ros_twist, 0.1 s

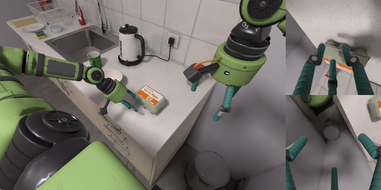R 406 76 296, 0 0 -100, 0 100 0, 102. L 369 343 78, 42 -46 -78, -25 77 -59, 40. Camera 108 53 579, 49 45 -74, 68 -74 0

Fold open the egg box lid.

right_twist: {linear: {x: 0.000, y: 0.000, z: 0.000}, angular: {x: 0.00, y: 0.00, z: 0.00}}
right_gripper: {position: 0.102}
left_twist: {linear: {x: 0.047, y: 0.001, z: -0.116}, angular: {x: -0.02, y: -0.04, z: -0.01}}
left_gripper: {position: 0.000}
